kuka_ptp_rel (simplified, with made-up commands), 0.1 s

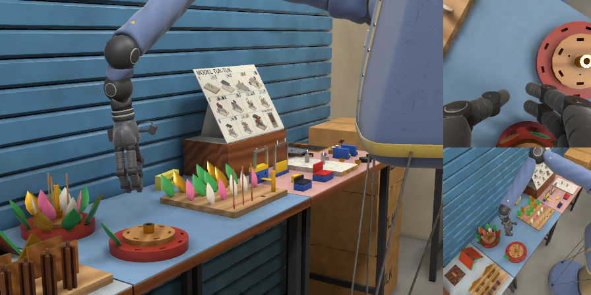R joints 108 20 -133 97 -57 18 72, 757 -125 112, -12 -5 -99, -4 100 -4, 22, tips 0 -23 176, 15 22 178, -15 21 178. Torso joints 810. Base. Camera 275 1370 503, 16 -97 -19, -99 -16 -1

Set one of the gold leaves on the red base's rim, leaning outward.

PTP_REL {A1 0.86, A2 2.20, A3 -1.74, A4 0.96, A5 1.48, A6 -0.45, A7 -6.05}
GRIP(22.0)
